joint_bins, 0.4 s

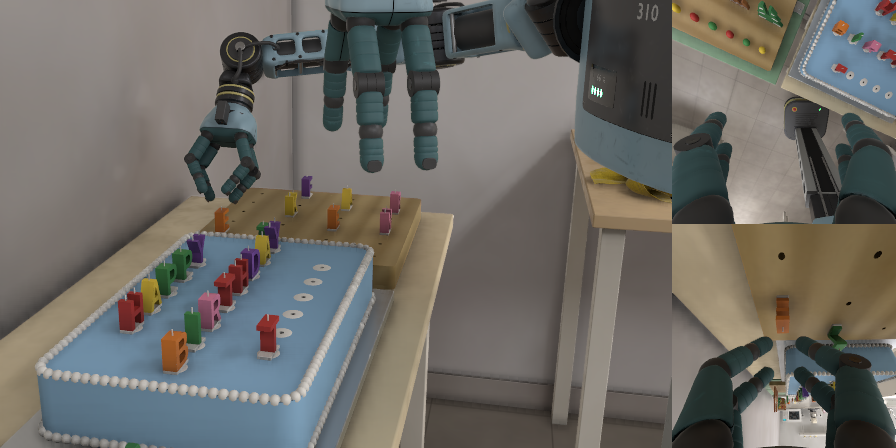R joints 52 69 -54 66 -66 75 11, 527 -425 961, 24 54 -81, -92 40 0, 22, tips 19 -19 131, 19 19 131, -19 19 131, -19 -19 131. L joints 130 50 -109 100 -64 98 -42, 452 224 1185, 0 0 -100, 0 -100 0, 112, tips 19 66 131, 19 -66 131, -19 -66 131, -19 66 131. Torso joints 747. Base. Camera 603 815 1314, -19 -93 -31, -98 20 1

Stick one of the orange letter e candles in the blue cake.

123 122 126 119 128 123 120 50 128 128 128 128 128 128 128 128 128 128 128 128 128 128 128 128 128 128 128 255 128 128 128 128 128 128 128 128 128 128 128 128 128 128 128 128
